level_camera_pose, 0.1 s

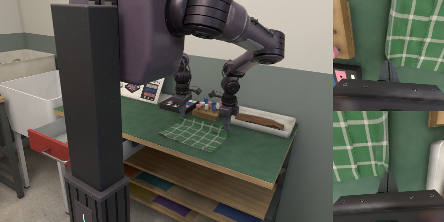R 293 539 1131, 6 99 10, 56 -12 82, 2. L 95 539 1268, 7 99 10, -55 12 -83, 2. Base. Camera 1404, 1 38 92, 100 -2 0
R573635533506599510556488582002 L524635567507599510445512417002 B500500500

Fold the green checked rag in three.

R572631531509599514555484582003 L522631565510599513445517418003
